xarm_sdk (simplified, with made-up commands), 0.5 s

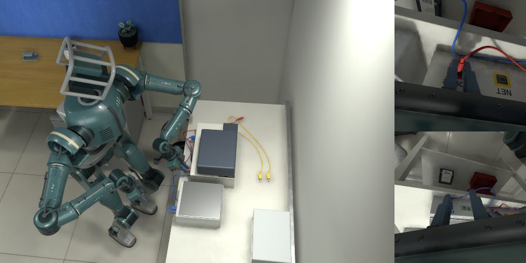R 353 -172 143, 21 26 -94, -78 63 0, 34. L 423 87 54, 46 19 -87, -37 93 0, 11. Base. Camera 1026 -763 1680, -32 52 -79, 88 48 -4
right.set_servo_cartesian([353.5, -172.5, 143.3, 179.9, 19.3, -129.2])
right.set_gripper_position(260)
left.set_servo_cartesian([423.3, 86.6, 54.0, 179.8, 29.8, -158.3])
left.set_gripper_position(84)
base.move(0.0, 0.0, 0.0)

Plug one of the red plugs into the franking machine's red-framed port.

right.set_servo_cartesian([353.6, -172.3, 143.1, 179.9, 19.3, -129.2])
left.set_servo_cartesian([441.4, 93.7, 54.5, 179.8, 29.9, -158.3])
left.set_gripper_position(0)
base.move(-0.1, 0.0, 0.0)
